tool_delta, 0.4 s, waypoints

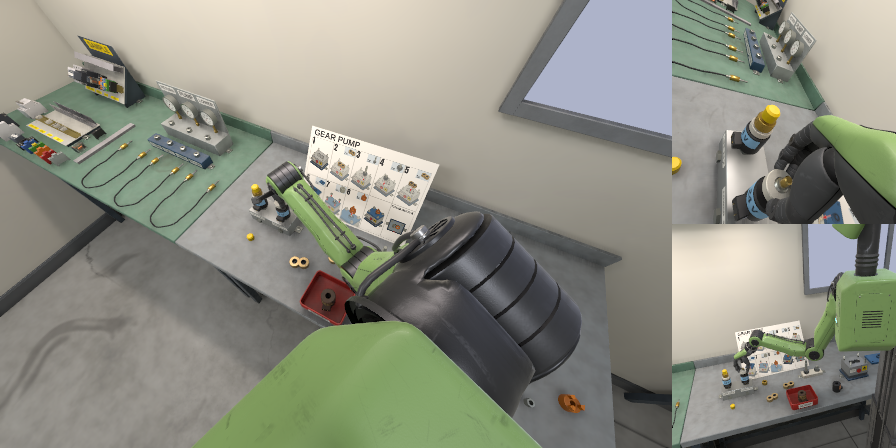R -181 634 489, 0 100 0, -45 0 90, 31, tips 15 24 124, 24 69 125, 7 69 125, -10 43 56. Head -43 58. Camera 1658, 0 84 54, 100 0 0

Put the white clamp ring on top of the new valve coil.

R500500514500500500485t502518496i499492498m500490497r500500500 E500500
